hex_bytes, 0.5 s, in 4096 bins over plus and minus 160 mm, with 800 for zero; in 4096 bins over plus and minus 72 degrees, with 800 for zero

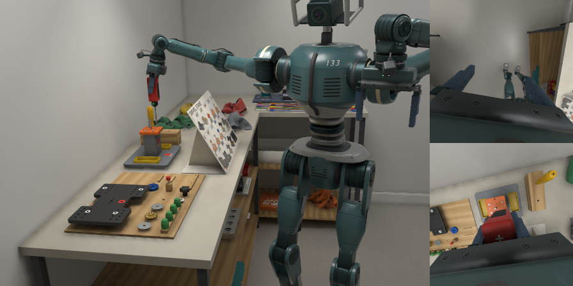R -291 355 1823, -25 97 5, 16 -1 99, 42. L 394 281 963, 0 100 0, -81 0 58, 110. Base. Camera 673, -1 32 95, 100 4 0

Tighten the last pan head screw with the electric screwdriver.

7D580689F807801802B5B800800800800800800000800800800
